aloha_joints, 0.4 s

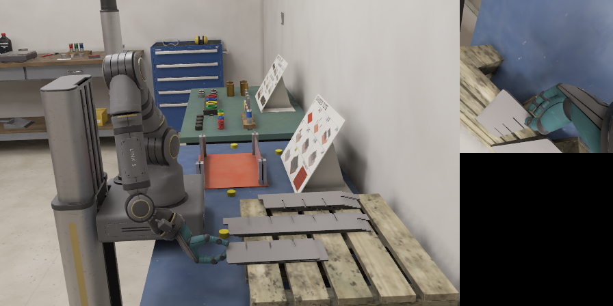R joints 112 25 17 139 -111 -50 -156, 228 -276 884, 100 -2 0, 0 1 -100, 11, tips 13 28 104, 20 51 105, 5 52 105. Torso joints 531. Base. Camera 220 -1253 1444, 3 95 -32, 100 -4 -3
[1.947, 0.440, 0.303, 2.424, -1.932, -0.864, -2.729, 0.14, 0.013, 0.028, 0.104, 0.020, 0.051, 0.105, 0.005, 0.052, 0.105, 0.531, 0.000, 0.000, 0.000]

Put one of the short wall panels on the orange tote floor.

[1.932, 0.440, 0.316, 2.425, -1.911, -0.852, -2.726, 0.02, 0.013, 0.033, 0.104, 0.020, 0.046, 0.105, 0.005, 0.046, 0.105, 0.531, 0.000, 0.000, 0.000]
